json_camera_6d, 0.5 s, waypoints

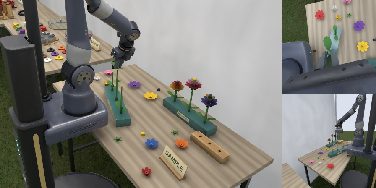R -117 -143 1421, -33 63 71, 72 -32 62, 15. Base. Camera 876, 6 -86 -51
{"arm": {"position": [-0.117, -0.143, 1.421], "rotation": [-0.614, -0.710, 0.345, 0.718, -0.319, 0.619], "gripper": 0.015}, "base": [0.000, 0.000, 0.000]}

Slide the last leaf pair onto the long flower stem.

{"arm": {"position": [-0.124, -0.048, 1.480], "rotation": [-0.612, -0.712, 0.344, 0.719, -0.320, 0.617], "gripper": 0.012}, "base": [0.000, 0.000, 0.000]}
